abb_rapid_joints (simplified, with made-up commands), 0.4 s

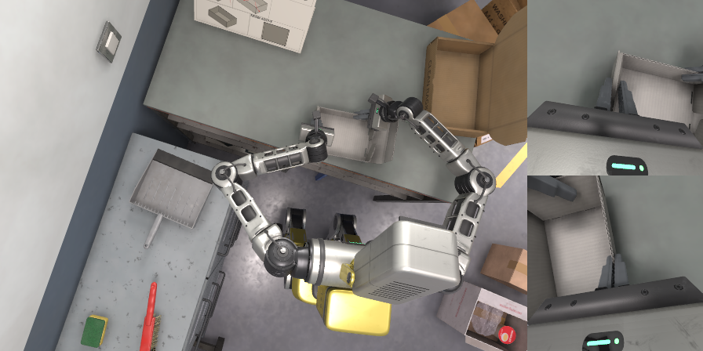R joints 81 25 -87 74 -78 61 -43, 540 -14 51, 6 53 -84, 100 -8 3, 2. L joints 62 42 -72 118 -143 82 67, 496 132 55, 61 -6 -79, -8 -100 2, 13. Torso joints 395. Base. Camera 197 297 1256, 7 0 -100, 11 -99 1
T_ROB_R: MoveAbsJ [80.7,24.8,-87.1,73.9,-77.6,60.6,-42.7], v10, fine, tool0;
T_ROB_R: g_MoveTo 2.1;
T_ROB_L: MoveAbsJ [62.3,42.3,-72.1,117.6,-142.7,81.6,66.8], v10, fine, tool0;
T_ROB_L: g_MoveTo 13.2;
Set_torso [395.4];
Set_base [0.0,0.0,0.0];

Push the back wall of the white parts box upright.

T_ROB_R: MoveAbsJ [80.2,24.6,-87.2,73.4,-77.4,60.7,-43.1], v20, fine, tool0;
T_ROB_R: g_MoveTo 0.0;
T_ROB_L: MoveAbsJ [61.6,41.6,-73.2,116.1,-142.9,81.6,66.7], v30, fine, tool0;
T_ROB_L: g_MoveTo 1.4;
Set_torso [394.3];
